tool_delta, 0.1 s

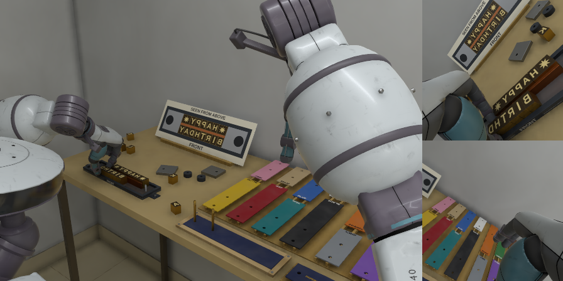R 176 275 670, 0 100 0, 64 0 77, 119, tips 21 -14 152, 30 130 154, 6 130 155. L -315 529 1076, -24 94 25, -57 7 -82, 11, tips 21 -37 153, 23 -80 155, 9 -55 79. Base. Camera 562, 0 38 92, 100 -1 0

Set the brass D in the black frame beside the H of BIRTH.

R500500500 L496499488500500500508t500506500i499494499m500500502 B500500500
